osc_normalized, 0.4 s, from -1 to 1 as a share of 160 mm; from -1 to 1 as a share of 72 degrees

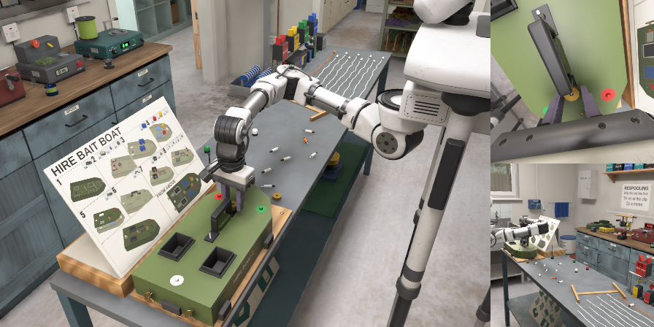R 591 278 102, 0 -1 -100, 99 -11 0, 32. Base. Camera 163 1028 790, 39 -74 -55, -89 -45 -2

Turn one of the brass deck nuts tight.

[0.014, 0.002, 0.001, 0.000, 0.001, 0.544, 0.56, 0.000, 0.000, 0.000]
